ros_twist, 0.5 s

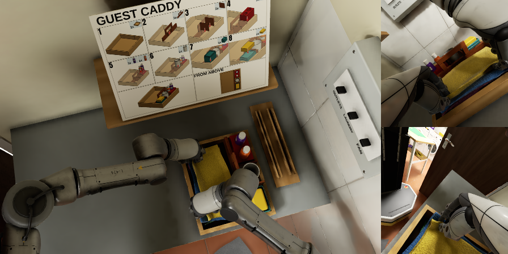R 550 -119 924, 2 -4 -100, -36 93 -5, 0, tips 18 46 132, 26 62 135, 6 61 135, -11 57 132. L 713 -56 924, 4 -9 -99, -36 93 -10, 3, tips 18 -44 133, 24 -61 135, 6 -65 136, -11 -56 131. Base. Camera 414 -76 2083, 34 3 -94, 11 -99 1

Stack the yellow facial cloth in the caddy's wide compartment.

right_twist: {linear: {x: -0.002, y: 0.003, z: 0.007}, angular: {x: 0.00, y: 0.00, z: 0.00}}
right_gripper: {position: 0.013}
right_thumb: {thumb_x: -0.006, thumb_y: -0.062, thumb_z: 0.025}
right_index: {index_x: 0.005, index_y: 0.036, index_z: 0.014}
right_middle: {middle_x: 0.002, middle_y: 0.021, middle_z: 0.008}
right_ring: {ring_x: 0.000, ring_y: 0.014, ring_z: 0.001}
left_twist: {linear: {x: -0.002, y: 0.002, z: 0.008}, angular: {x: 0.00, y: 0.00, z: 0.00}}
left_gripper: {position: 0.014}
left_thumb: {thumb_x: -0.006, thumb_y: 0.064, thumb_z: 0.026}
left_index: {index_x: 0.006, index_y: -0.038, index_z: 0.013}
left_middle: {middle_x: 0.002, middle_y: -0.021, middle_z: 0.008}
left_ring: {ring_x: 0.000, ring_y: -0.017, ring_z: 0.000}
cmd_vel: {linear: {x: 0.000, y: 0.000}, angular: {z: 0.000}}
